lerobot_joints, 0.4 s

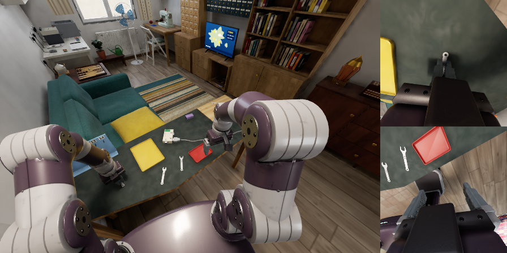R joints 17 -12 28 116 0 48 -17, 316 -267 183, 0 0 -100, 0 -100 0, 94. L joints 5 25 28 106 0 21 -160, 404 216 12, 0 0 -100, -42 91 0, 9. Torso joints 600. Base. Camera 16 -28 716, 65 -24 -73, -34 -94 0
{"right_j1.pos": 16.9, "right_j2.pos": -12.5, "right_j3.pos": 28.4, "right_j4.pos": 115.9, "right_j5.pos": 0.0, "right_j6.pos": 48.2, "right_j7.pos": -16.9, "right_grip.pos": 100, "left_j1.pos": 4.6, "left_j2.pos": 25.1, "left_j3.pos": 27.5, "left_j4.pos": 106.3, "left_j5.pos": 0.1, "left_j6.pos": 21.0, "left_j7.pos": -159.7, "left_grip.pos": 9, "t1.pos": 599.9, "forward.pos": 0.0, "left.pos": 0.0, "turn_left.pos": 0.0}

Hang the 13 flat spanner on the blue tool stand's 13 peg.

{"right_j1.pos": 16.9, "right_j2.pos": -12.5, "right_j3.pos": 28.4, "right_j4.pos": 116.0, "right_j5.pos": 0.0, "right_j6.pos": 48.2, "right_j7.pos": -16.9, "right_grip.pos": 100, "left_j1.pos": 4.5, "left_j2.pos": 22.0, "left_j3.pos": 26.0, "left_j4.pos": 107.6, "left_j5.pos": 0.0, "left_j6.pos": 24.4, "left_j7.pos": -159.6, "left_grip.pos": 0, "t1.pos": 599.8, "forward.pos": 0.0, "left.pos": 0.0, "turn_left.pos": 0.0}
